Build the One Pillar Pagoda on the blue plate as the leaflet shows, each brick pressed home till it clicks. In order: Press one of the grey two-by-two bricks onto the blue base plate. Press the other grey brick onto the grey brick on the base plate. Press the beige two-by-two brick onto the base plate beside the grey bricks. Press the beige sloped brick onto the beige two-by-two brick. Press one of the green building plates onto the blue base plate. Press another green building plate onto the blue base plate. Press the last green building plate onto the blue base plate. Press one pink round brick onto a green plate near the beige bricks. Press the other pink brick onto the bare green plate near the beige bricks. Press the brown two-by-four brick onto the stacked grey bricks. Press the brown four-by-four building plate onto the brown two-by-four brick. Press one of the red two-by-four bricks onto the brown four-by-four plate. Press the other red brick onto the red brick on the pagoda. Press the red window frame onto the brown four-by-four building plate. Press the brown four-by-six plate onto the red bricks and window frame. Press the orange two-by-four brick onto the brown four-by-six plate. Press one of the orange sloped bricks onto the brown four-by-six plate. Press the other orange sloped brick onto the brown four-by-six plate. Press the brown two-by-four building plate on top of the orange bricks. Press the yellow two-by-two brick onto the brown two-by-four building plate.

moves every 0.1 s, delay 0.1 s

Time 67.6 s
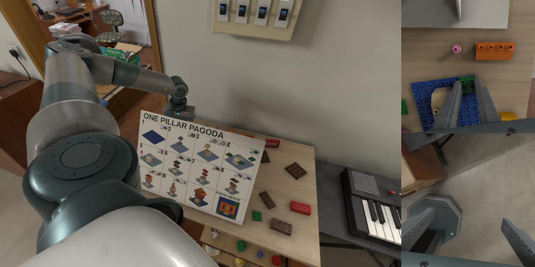C545 R619594230500600500561500420128e639539149 L477663411500600500402500520026e411556373 E552545

hold
L501494498501501500500
L502480498500507500500
L506466499500515500500
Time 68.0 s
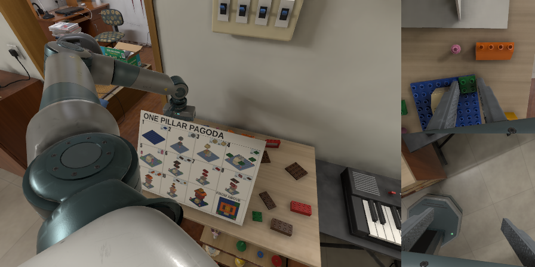C545 R619593230500600500561500420128e639539148 L477663410500600500402500520035e411556373 E552545

L516459500500526500500
L529463500500535500505
L544476500500545500500
L554488500500553500503e542499523
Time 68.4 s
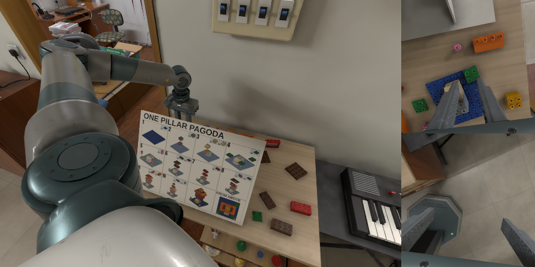C545 R619593230500600500561500420128e639539149 L482651410500600500411500545039e411554373 E552545

L557495499500558500500
L555498498500560500500
L552505498500560500500
L548515498500558500500
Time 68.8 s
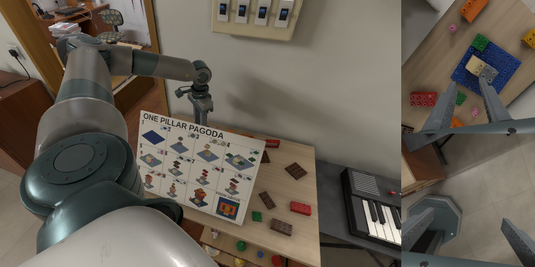C545 R619594230500600500561500420128e639539148 L500649410500600500458500591042e425554380 E552545

L536525499501548499500
L523530499501535499500e530508508
L510522499500520499500e517505504
L504510499
